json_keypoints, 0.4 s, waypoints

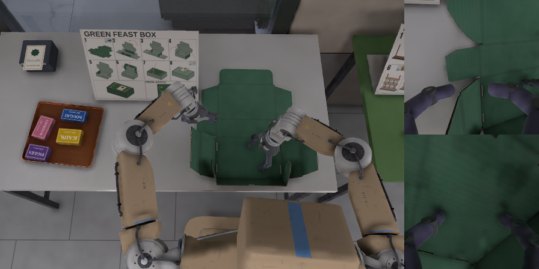R 418 -35 19, -13 25 -96, -90 -45 0, 76, tips 0 -46 146, 0 47 146. L 517 172 92, 7 -31 -95, 1 -95 31, 40, tips 0 29 130, 0 -28 131. Base. Camera 29 160 1297, 34 1 -94, 5 -100 1
{"right": {"points": [433.5, -64.6, 134.0, 461.2, -13.6, 18.5, 375.2, -56.4, 18.9], "thumb": [0.0, -45.9, 146.3], "index": [0.0, 46.7, 146.4]}, "left": {"points": [508.2, 209.0, 205.5, 517.3, 143.2, 101.1, 516.7, 200.7, 82.3], "thumb": [0.0, 28.6, 130.3], "index": [0.0, -28.4, 131.0]}, "base": [0.0, 0.0, 0.000]}

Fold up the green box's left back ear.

{"right": {"points": [431.7, -65.3, 123.6, 453.2, -17.7, 8.2, 380.6, -53.8, 8.2], "thumb": [0.0, -47.5, 146.8], "index": [0.0, 39.7, 148.3]}, "left": {"points": [518.6, 201.5, 129.2, 527.6, 156.3, 14.4, 526.3, 215.9, 6.6], "thumb": [0.0, 28.5, 129.9], "index": [0.0, -28.5, 131.1]}}
